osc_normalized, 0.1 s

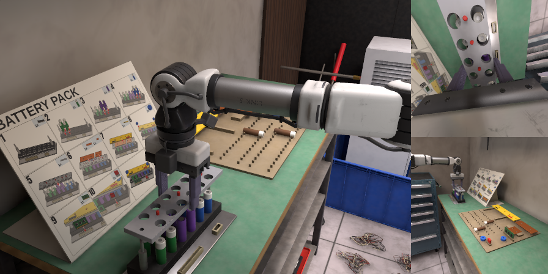R 724 358 110, 1 0 -100, -99 14 -1, 59. Base. Camera 445 924 557, 33 -83 -45, -93 -37 0

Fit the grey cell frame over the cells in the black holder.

[0.001, 0.000, -0.019, 0.000, 0.000, 0.000, 0.08, 0.000, 0.000, 0.000]
